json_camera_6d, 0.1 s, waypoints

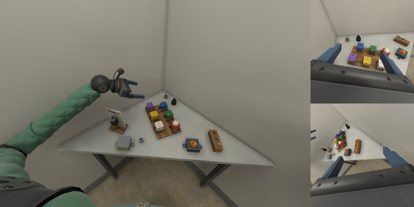R 612 195 405, -42 -13 90, 88 19 44, 110. L -98 -81 676, 77 5 63, 42 71 -57, 110. Base. Camera 1527, 0 -73 -68
{"right": {"position": [0.612, 0.195, 0.405], "rotation": [0.225, -0.973, -0.039, 0.880, 0.186, 0.438], "gripper": 0.110}, "left": {"position": [-0.098, -0.081, 0.676], "rotation": [0.478, -0.705, -0.524, 0.418, 0.708, -0.570], "gripper": 0.110}, "base": [0.000, 0.000, 0.000]}

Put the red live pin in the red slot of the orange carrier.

{"right": {"position": [0.612, 0.195, 0.405], "rotation": [0.225, -0.973, -0.039, 0.880, 0.186, 0.438], "gripper": 0.110}, "left": {"position": [-0.098, -0.081, 0.676], "rotation": [0.478, -0.705, -0.524, 0.418, 0.708, -0.570], "gripper": 0.110}, "base": [0.000, 0.000, 0.000]}
